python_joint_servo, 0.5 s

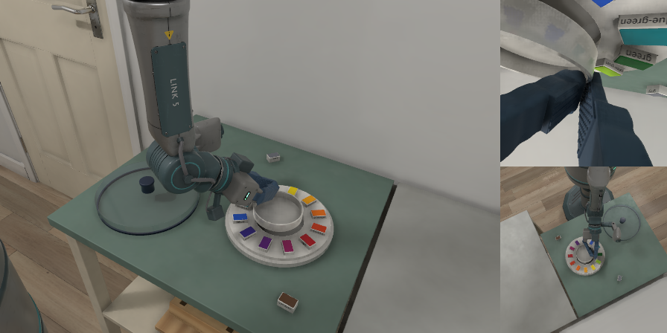R joints 48 56 123 -1 -54 0, 438 -456 839, 55 -61 -57, 74 67 0, 1. Torso joints 236. Base. Camera -150 -476 1336, 79 9 -60, 14 -99 4
arm.servo_j([0.845, 0.978, 2.146, -0.010, -0.949, -0.001])
arm.gripper.move(0.001)
torso.move(0.236)
base.move(0.000, 0.000, 0.000)

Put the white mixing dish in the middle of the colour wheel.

arm.servo_j([0.845, 1.030, 2.106, -0.014, -0.971, 0.007])
arm.gripper.move(0.000)
